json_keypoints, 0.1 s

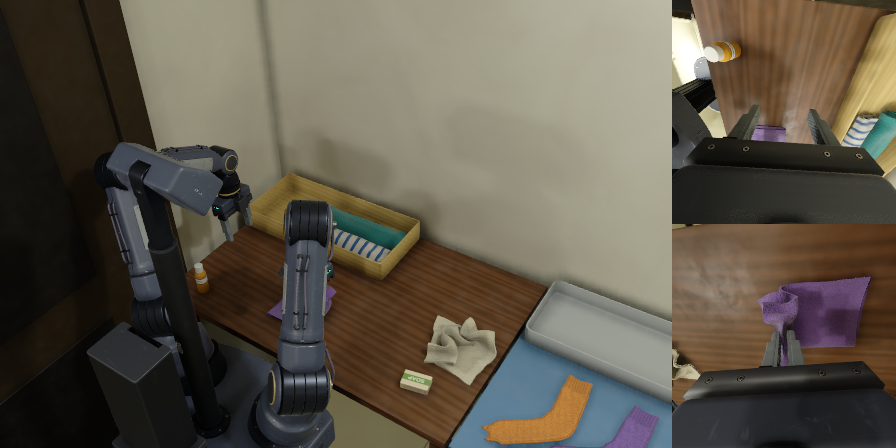R 403 13 81, 0 -12 -99, 0 99 -12, 9. L 440 303 166, 0 -10 -100, 100 0 0, 70. Base. Camera -607 -828 1376, 62 47 -63, 57 -82 -5
{"right": {"points": [403.6, 27.3, 199.9, 403.1, -1.1, 82.5, 403.0, 27.4, 79.1]}, "left": {"points": [440.2, 315.0, 285.1, 484.4, 303.0, 165.5, 394.8, 303.3, 165.9]}, "base": [0.0, 0.0, 0.000]}

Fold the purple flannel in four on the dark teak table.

{"right": {"points": [403.4, 47.0, 200.5, 402.8, 14.7, 84.2, 402.7, 40.6, 79.9]}, "left": {"points": [443.8, 323.6, 287.1, 488.1, 311.8, 167.5, 398.5, 312.1, 167.8]}}
